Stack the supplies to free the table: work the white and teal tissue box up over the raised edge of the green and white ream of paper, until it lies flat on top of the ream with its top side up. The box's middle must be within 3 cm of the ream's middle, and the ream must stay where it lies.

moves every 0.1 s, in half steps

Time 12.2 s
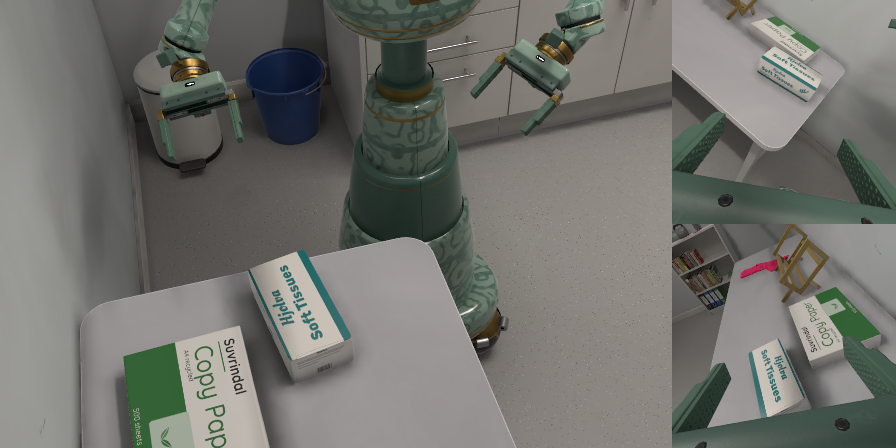C547 R430732510522540411403514482110e433694627 L557741534430549448434484574110e620698629

hold
R500498500
R501496496496502501500
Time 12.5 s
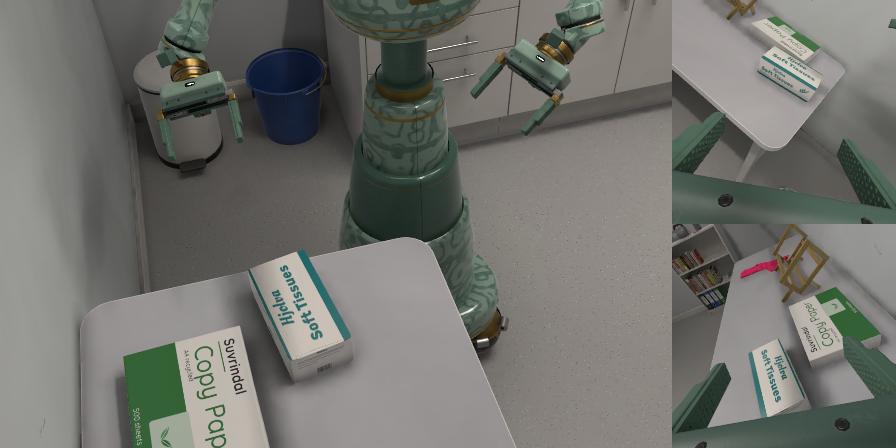C547 R430732510522540411403514482110e433693627 L557741534430549448434484574110e620698629

R501490487491502504500e503506495
R503484479487504505500e502506491
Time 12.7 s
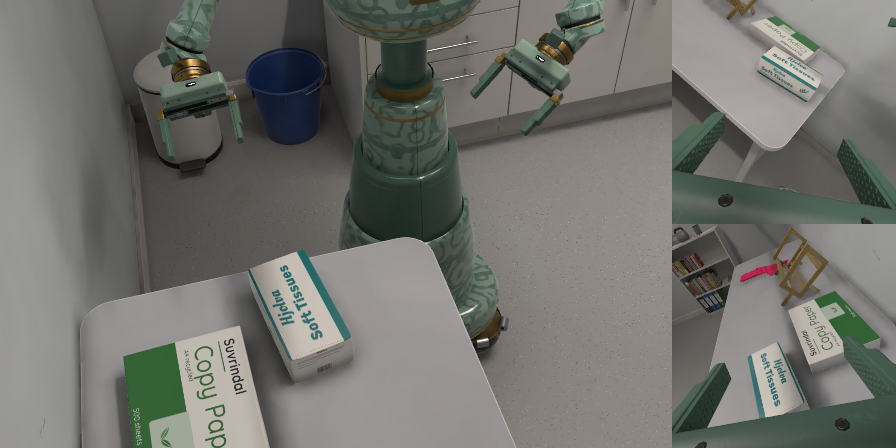C547 R430731509521538410402512483110e434694627 L557741534430549448434484574110e620698629

R501476471483508506500e507510488
R500470465478512509500e513514487
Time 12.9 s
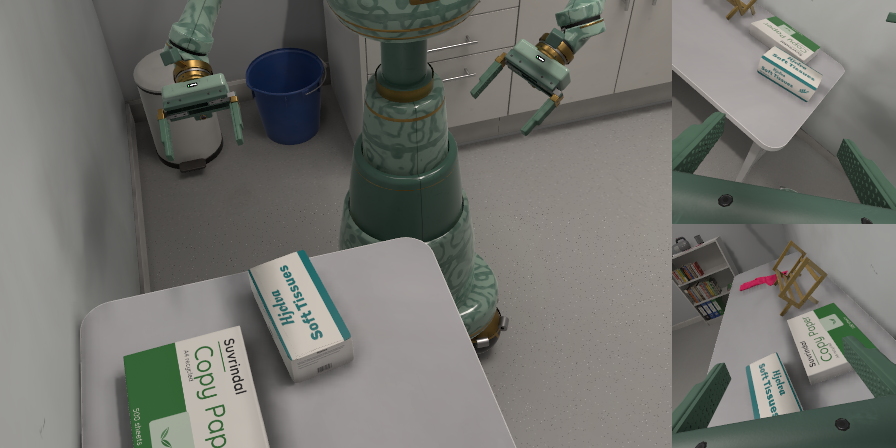C547 R430729505517533407402509485110e434695625 L557741534430549448434484574110e619698629

R499466461474516512500e515516484
R497462460472520513500e516518482
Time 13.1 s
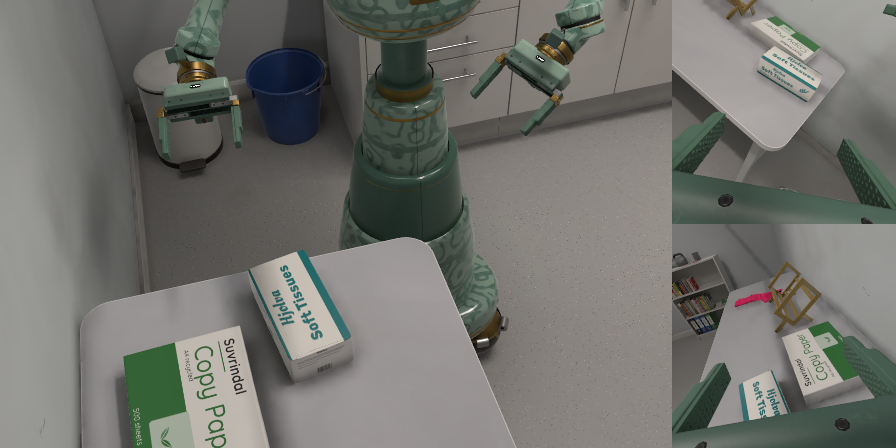C547 R430725501511524404401503490110e436697623 L557741534430549448434484574110e619698629

R493460461473524515500e519520477
R487460464475530516500e523522474
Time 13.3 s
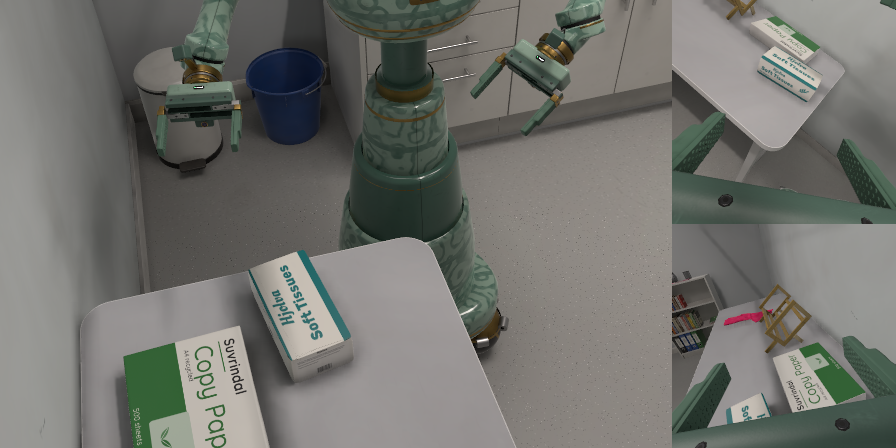C547 R429721497501514401400497499110e437699621 L557741534430549448434484574110e619698629

R484462467479534517500e526524471
R483466471484540518500e527524467
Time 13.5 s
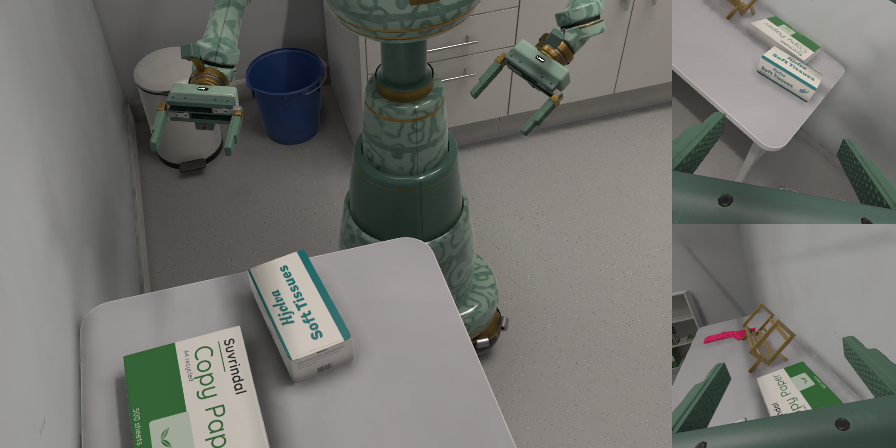C547 R427717493488506401401491512110e440702618 L557741534430549448434484574110e619698629

R482478477492544518500e529522465
R484488485499546515500e530522462
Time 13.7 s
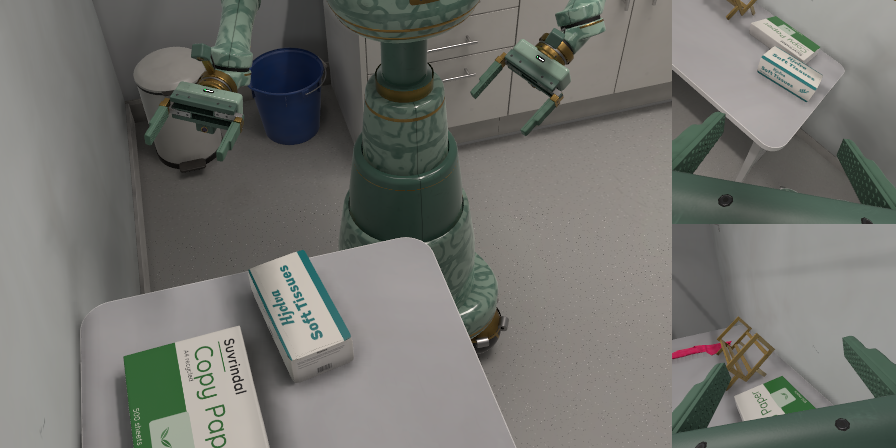C547 R425715490471501404405485528110e443704614 L557741534430549448434484574110e619698629

R486496491507548511500e531524458
R488504493513550503500e536524451
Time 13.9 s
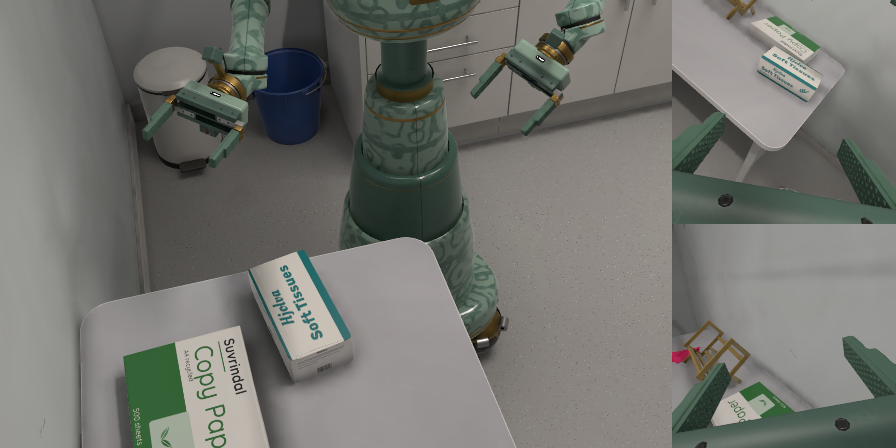C547 R424714489455501411412481544110e446706610 L557741534430549448434484574110e619698629

R494508493517550494500e542524441
R502506491515548486500e546522432
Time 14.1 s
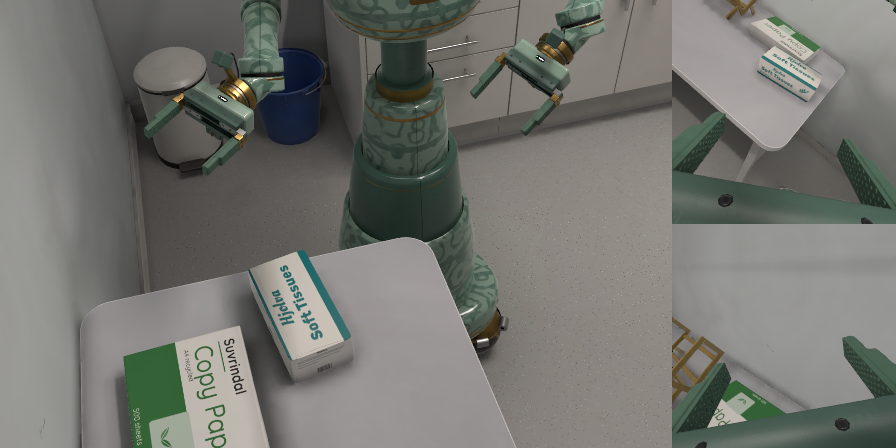C547 R423715488439507421422479558110e450709604 L557741534430549448434484574110e619698629

R512506489516544480500e548518425
R524504488516542474500e549512419
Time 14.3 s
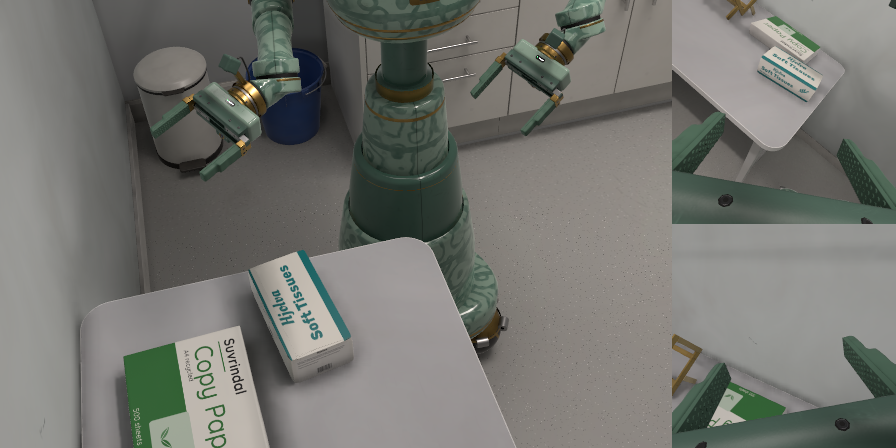C547 R424716487428516433431480569110e455711596 L557741534430549448434484574110e619698629

R539506489517536467500e551508418
R553508488517530465500e549502421
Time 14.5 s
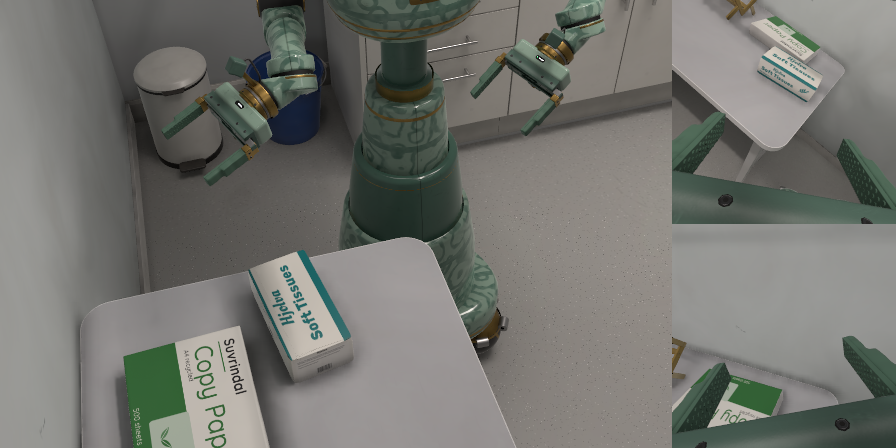C547 R428716486422529444439483577110e461712587 L557741534430549448434484574110e619698629

R567506487518524463500e548496423
R577502486518516461500e544490426
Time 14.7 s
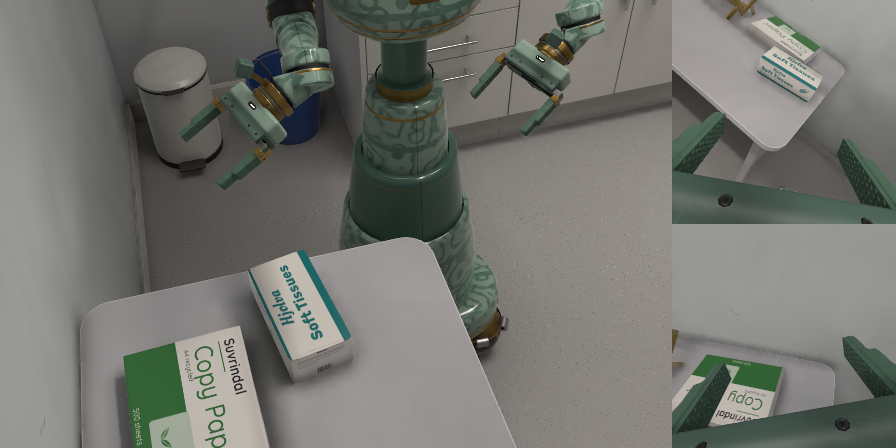C547 R435717484422542454444485581110e466711579 L557741534430549448434484574110e619698629

R583500485518510461500e540486433
R585496484516506461500e539484438
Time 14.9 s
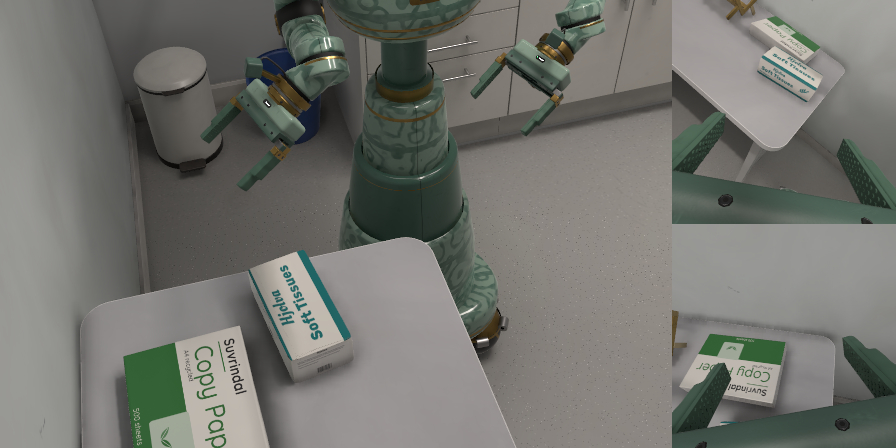C547 R444717483427556460445488583110e470710571 L557741534430549448434484574110e619698629

R585490484512502464500e534482443
R583486485511498467500e529482450
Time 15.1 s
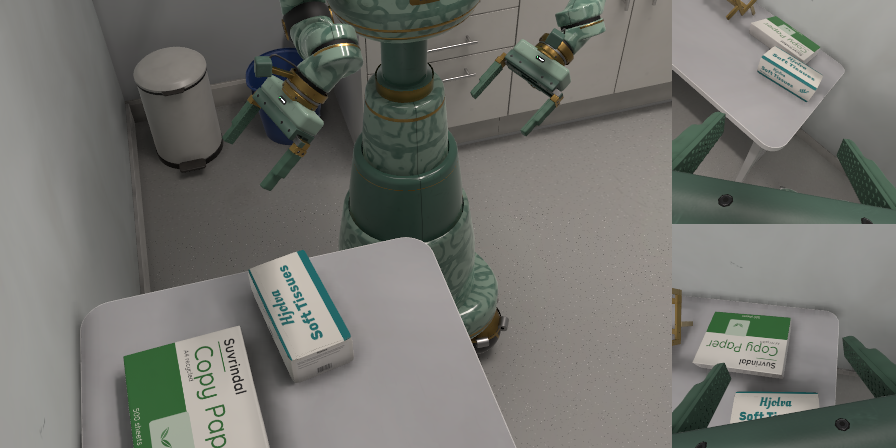C547 R454716481435567463444491583110e474708565 L557741534430549448434484574110e619698629

R577484486510496471500e527482457
R567484488506496474500e522482464
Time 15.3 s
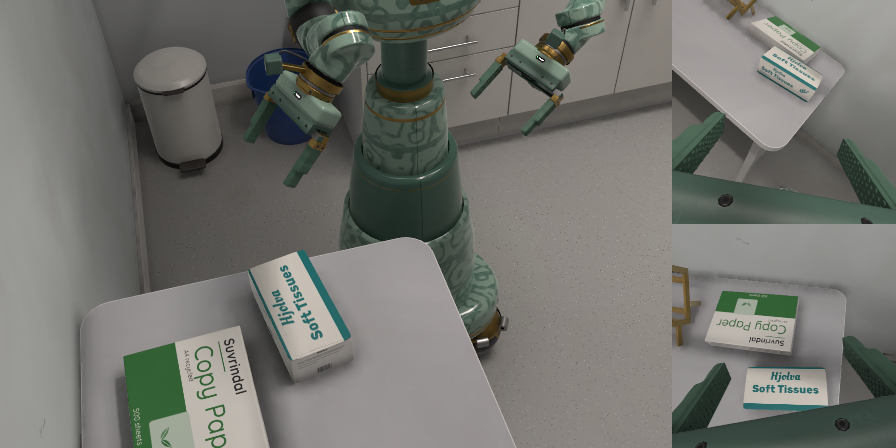C547 R462714480444575465442494582110e477706560 L557741534430549448434484574110e619698629

R557486491505496478500e518484471
R544488494504496483500e513488478
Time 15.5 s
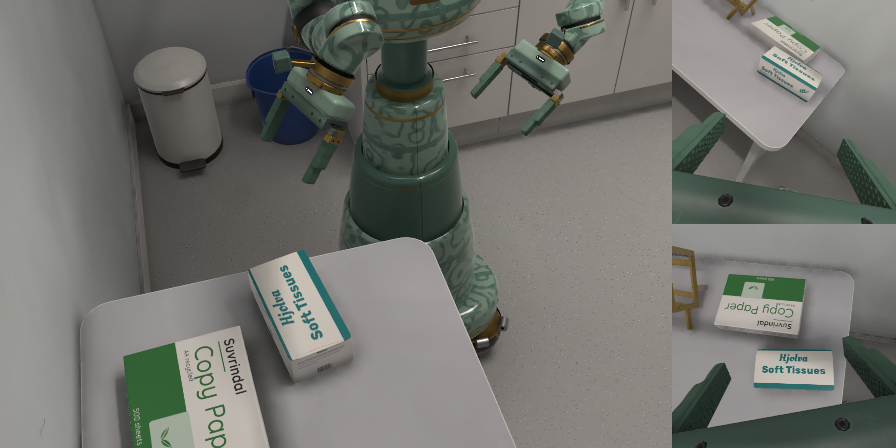C547 R469713478450580466441498581110e479704557 L557741534430549448434484574110e619698629

R530490497504496489500e509492486
R516494498501498494500
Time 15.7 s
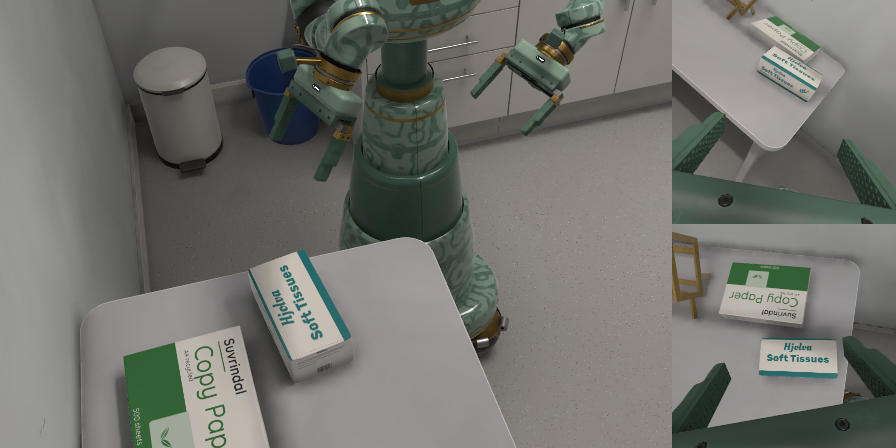C547 R472712478455582466440499580110e480704556 L557741534430549448434484574110e619698629

hold
hold
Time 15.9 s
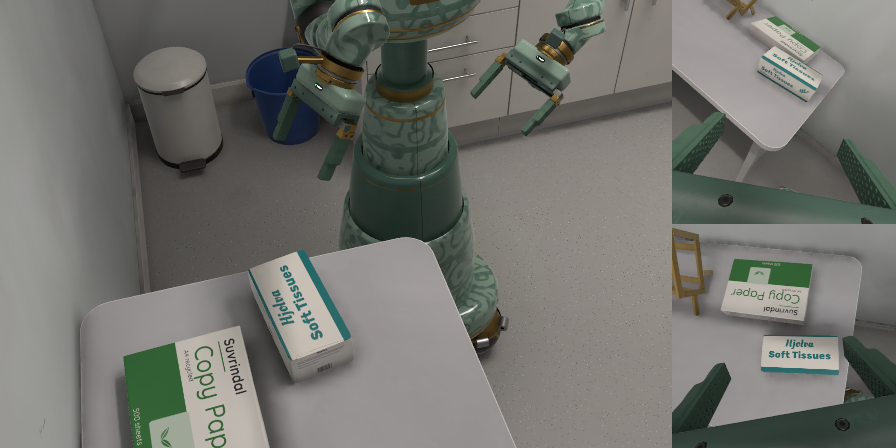C547 R473712478456583466439500580110e480703555 L557741534430549448434484574110e619698629

R498498500
hold
R500500500
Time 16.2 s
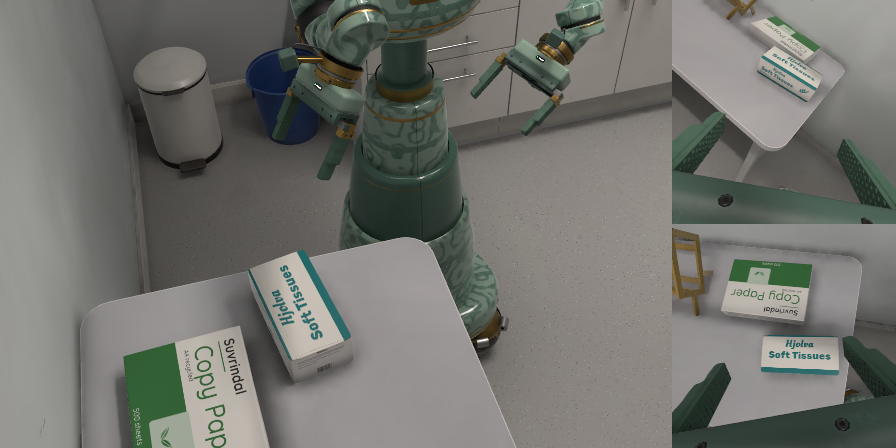C547 R473711478456583466439500580110e480703555 L557741534430549448434484574110e619698629

R500504500 L500504500
R500512500e502512500 L500512500e511508495
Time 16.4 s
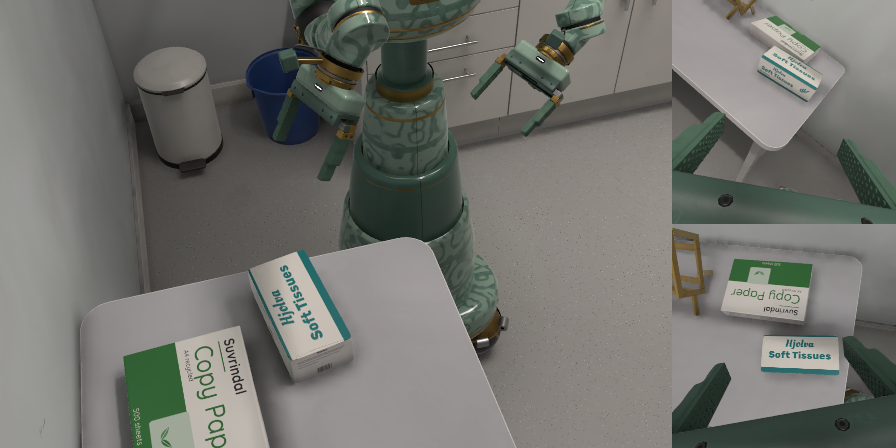C547 R473712478456583466439500580110e480703555 L557742534430549448434484574110e619698629

R498522500e504524499 L500520500e517516492
R500528500e504532499 L500528500e515524494
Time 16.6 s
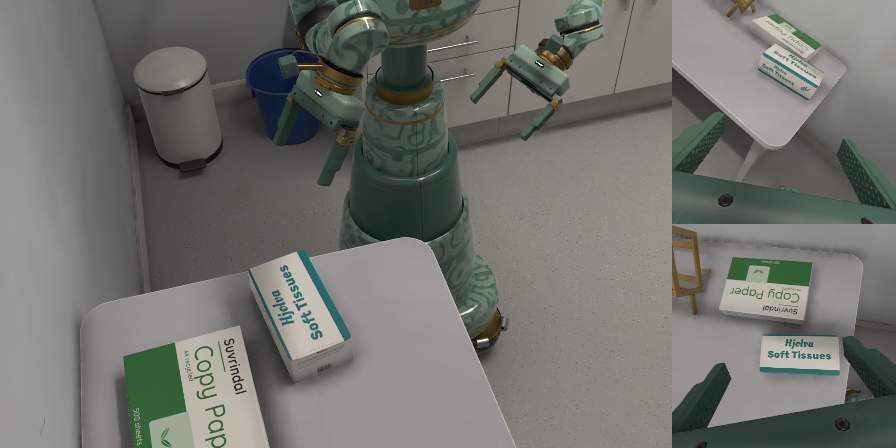C547 R473715478456583466439500580110e480706555 L557745534430549448434484574110e621700628

R500534500e501536498 L500534500e511530495
R500544500e498542499 L500542500e511534493
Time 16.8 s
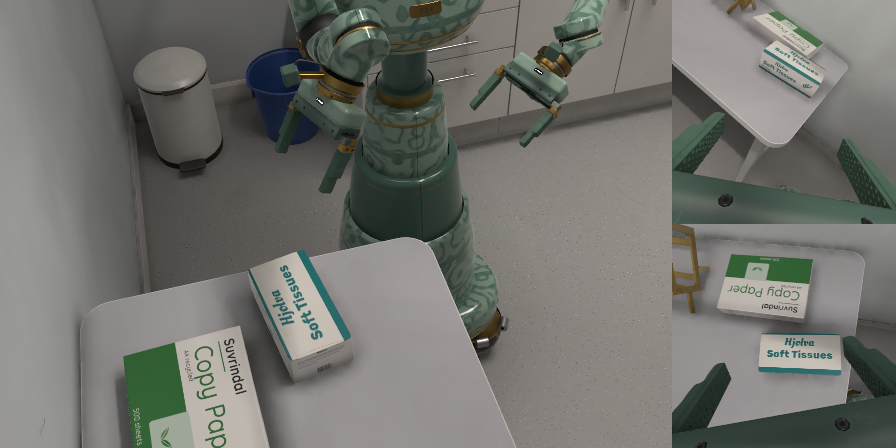C547 R473719478456583466439500580110e480710555 L557749534430549448434484574110e622703627

R498552500e494546501 L500550502e509538494
R500552500e494546501 L500552502e507538494
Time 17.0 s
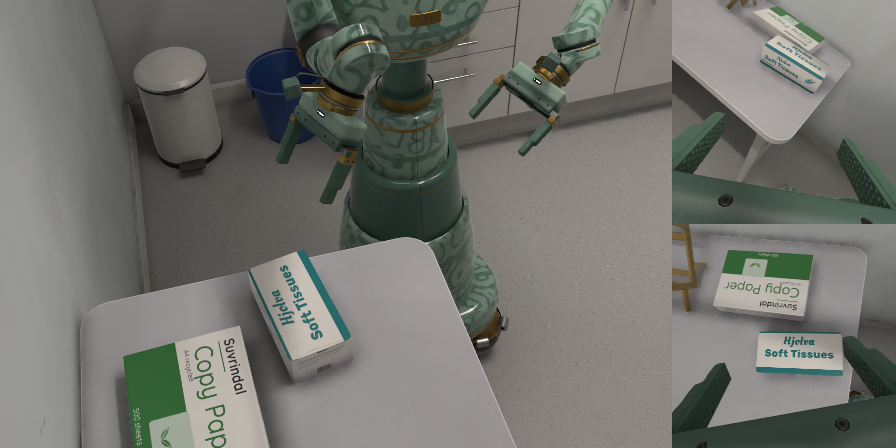C547 R473725478455583466440500580110e480715556 L557755534430549448434484574110e623707627

R500544502e500544500 L500544500e507538494
R500542502e502542500 L500542500e505538495
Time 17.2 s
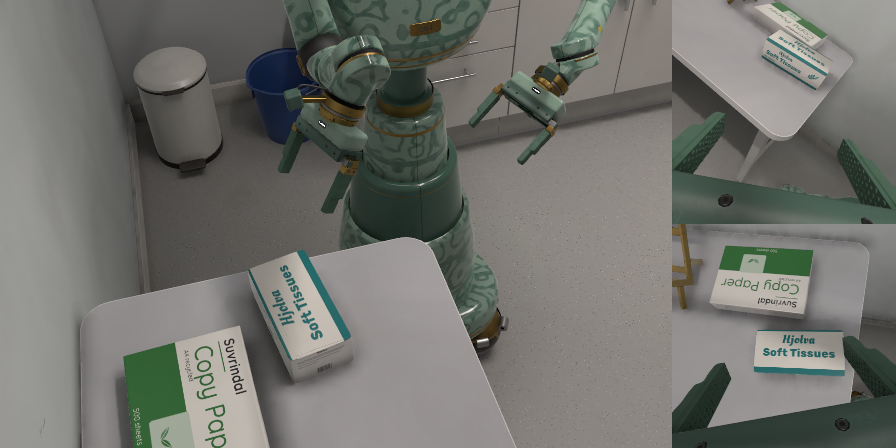C547 R473730478456583466439500580110e479720556 L557760534430549448434484574110e624712626

R500540500e503542497 L500540500e505538497
R500540500e503542497 L500540500e505538497
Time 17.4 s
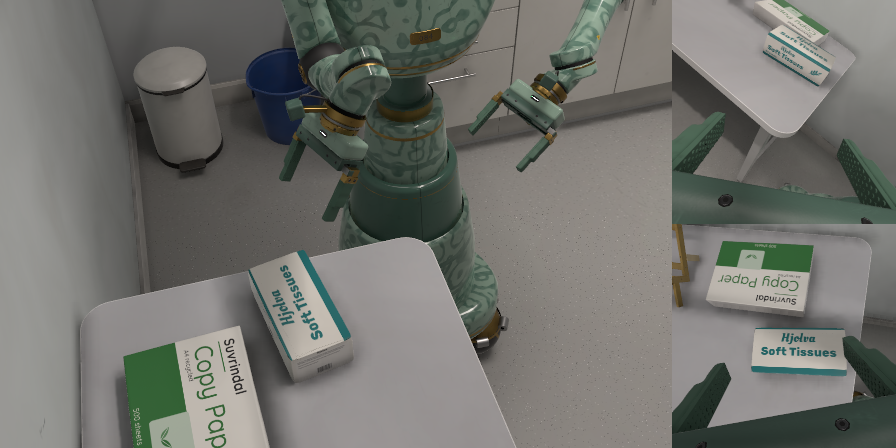C547 R473735478456583466439500580110e480725556 L557764534430549448434484574110e624716626

R500542500e501542498 L500540500e505538497
R498540500e504542499 L500540502e505538497
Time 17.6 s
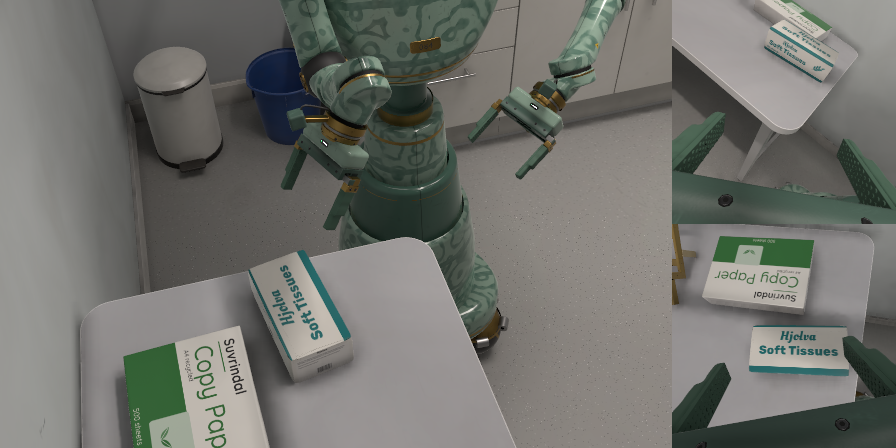C547 R473739478456583466439500580110e480729556 L557769534430549448434484574110e625720625

R498540500e501542498 L500540502e505538497
R500540502e501542496 L498540500e505538497
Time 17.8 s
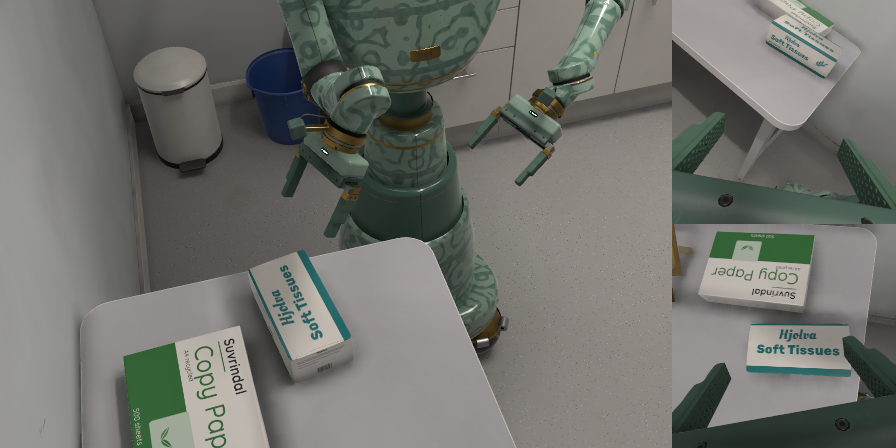C547 R473744478456583466439500580110e480734555 L557773534430549448434484574110e626724625

R500542502e495544495 L498542500e505538495
R500542500e495544495 L500542500e505538497
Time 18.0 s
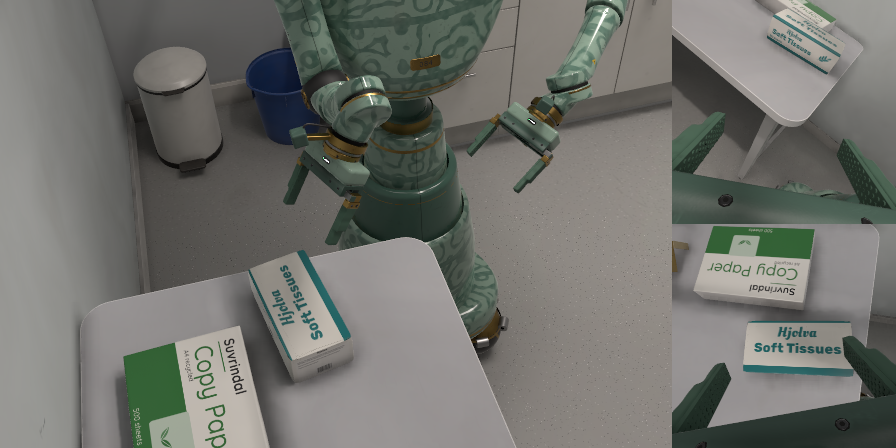C547 R473748478456583466439500580110e479739555 L557778534430549448434484574110e626728624

R498540500502500500500e499542494 L500538500e505538497
R500540500e501542496 L500540500e505538497
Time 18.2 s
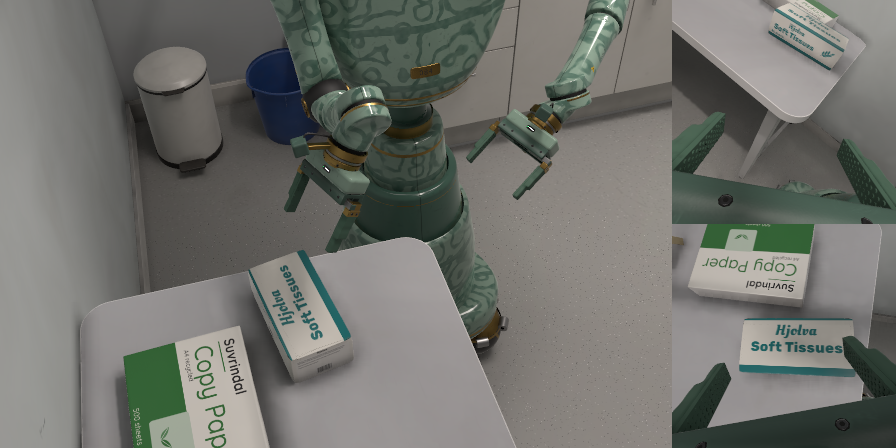C547 R473753478456583467439500580110e479744555 L557782534430549448434484574110e627732624

R500540500e501544498 L500540500e505538497
R500542500e502544500 L500542500e505538497
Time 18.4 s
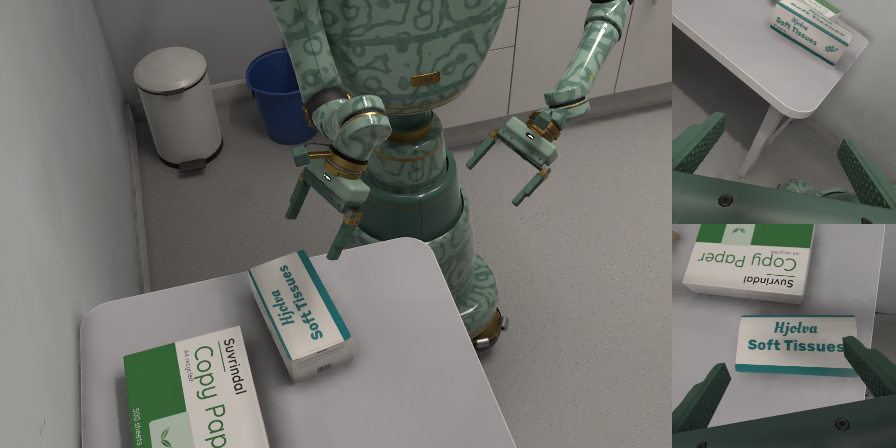C547 R473757478456583467439500580110e479748554 L557787534430549448434484574110e627737624

R500540500e504544499 L500540500e505538497
R500540500e501544498 L500540500e505538497
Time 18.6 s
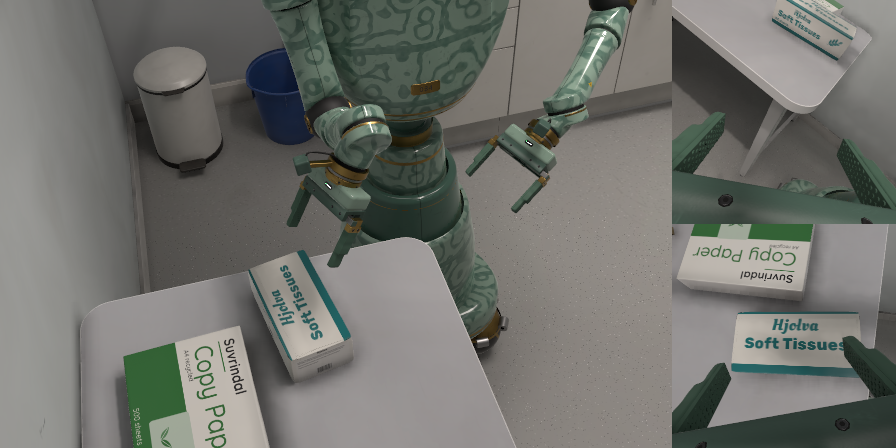C547 R473762478456583467439500580110e480753554 L557791534430549448434485574110e628741623

R500540500e497546497 L500540500e505538497
R500540500e497546497 L498540500e505538497
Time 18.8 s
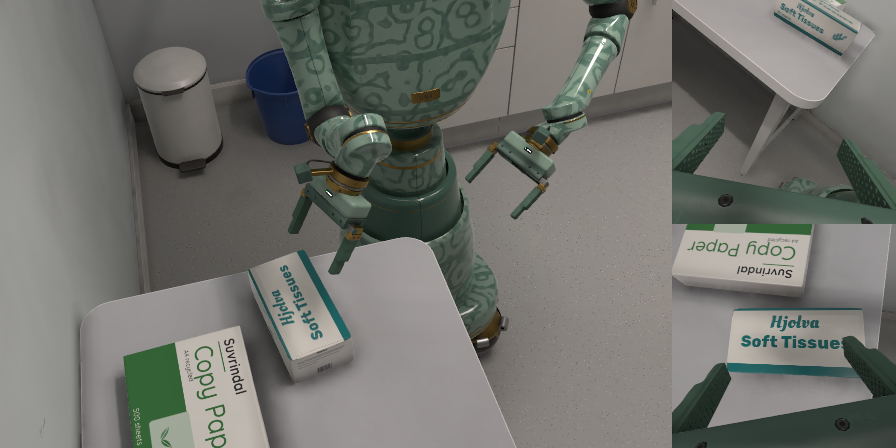C547 R473766478456583467439500580110e479758554 L557796534430549448434485574110e628745623

R500542500e498546499 L499540502e505538497
R500540502e504544499 L500540502502500500500e505538497
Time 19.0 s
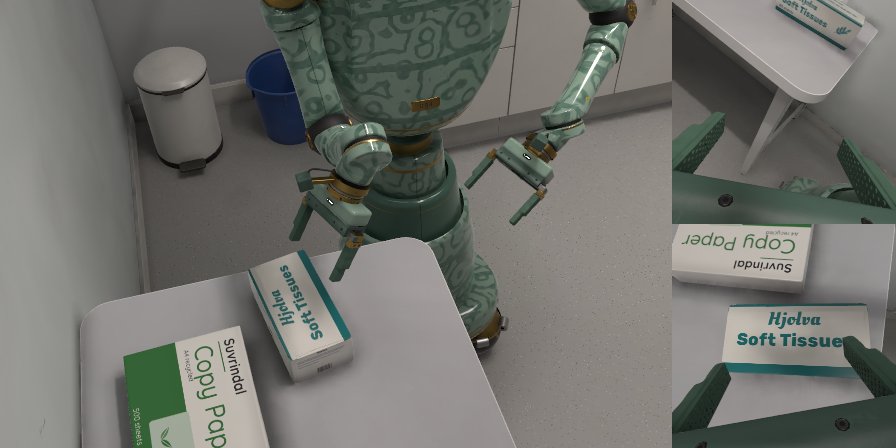C547 R473771478456583467439500580110e479763554 L557800534430549448434484574110e629749622

R499540502e504544499 L500542500e505538495
R500538500e506544499 L500538500e505538495
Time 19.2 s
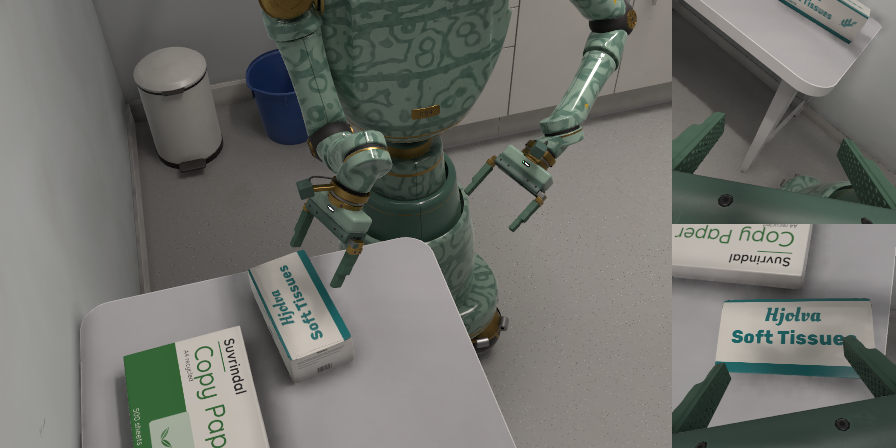C547 R473775478456583467439500580110e480768554 L557805534430550448434484574110e629753622

R500538500e506544499 L500538500e505536497
R500538500e500544498 L500540500e505536497
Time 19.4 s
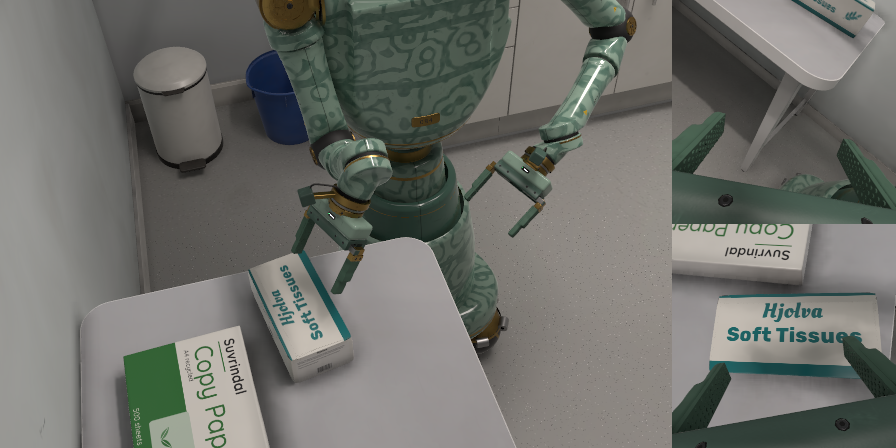C547 R473780478456583467439500580110e480773553 L557809534430550448434484573110e630757621

R498536500e497544495 L500536500e505536497
R498528500e511542495 L500528500e506534499
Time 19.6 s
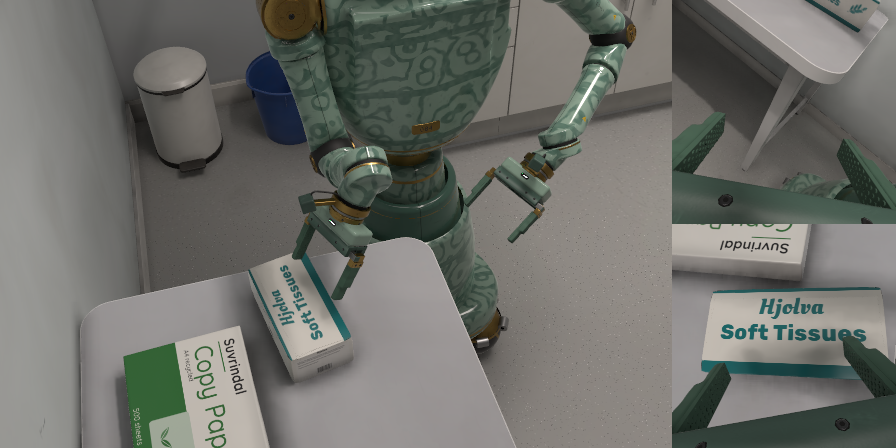C547 R473783478456583467439500580110e480778553 L557813534430550448434484573110e630761621

R500518500e516532498 L500518500498500500500e506526501
R500510500498500500500e508518498 L500510500e504514499
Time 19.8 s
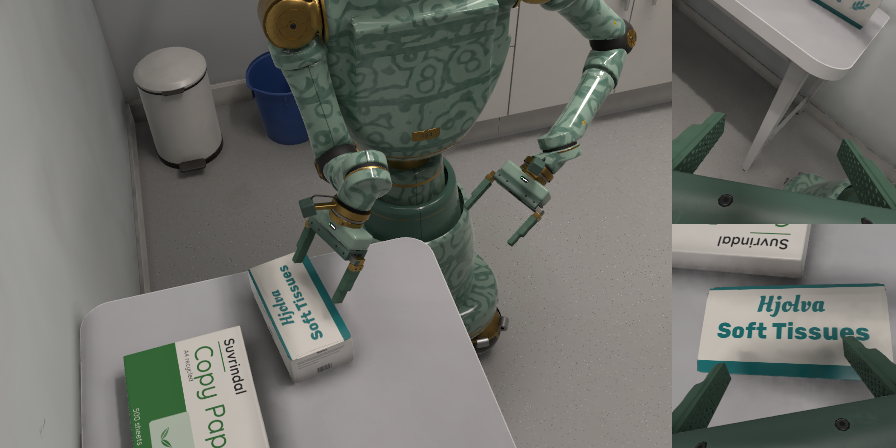C547 R473785478456583466439500579110e482781552 L557815534430549448434484574110e631764621

R500502502e500506500
hold
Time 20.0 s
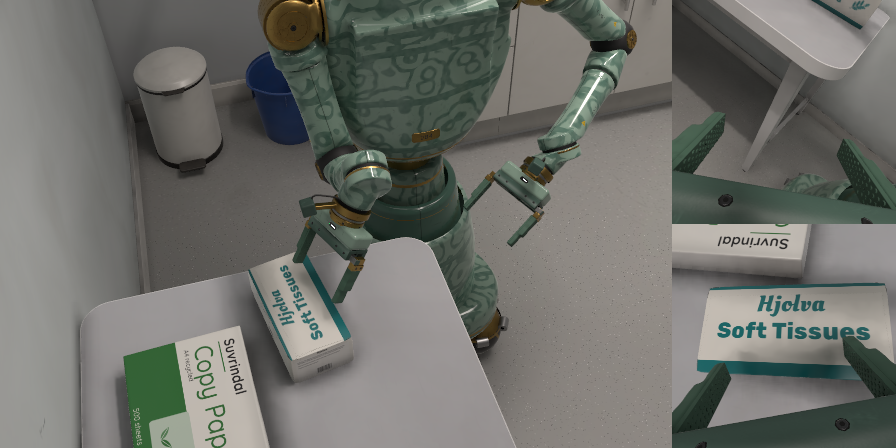C547 R473785478456583466439500579110e482782552 L557815534430549448434485574110e631765621

hold
R500502500
hold
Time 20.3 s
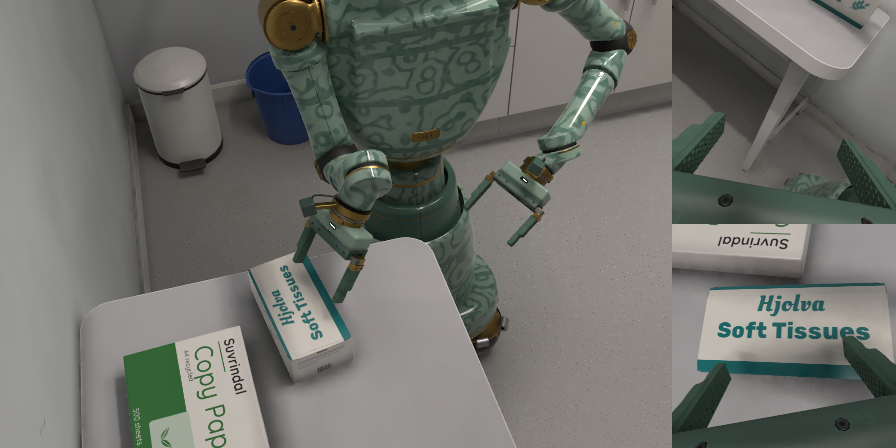C547 R473785478456583466439500579110e482782552 L557815534430549448434484574110e631765621

R500504500500504500500
R500510502502516500500e504496493
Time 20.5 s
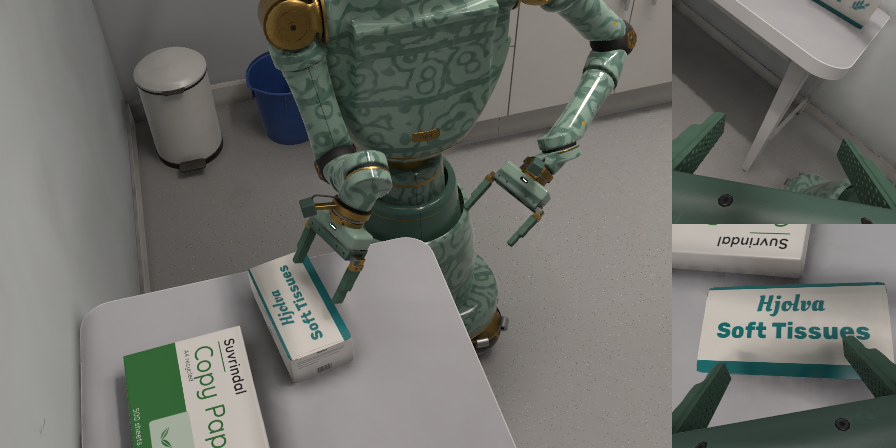C547 R473785478455583466440500580110e482782552 L557815534430549448434484574110e631765621

R502516501503526497500e509492488
R502520501503530495500e511492485
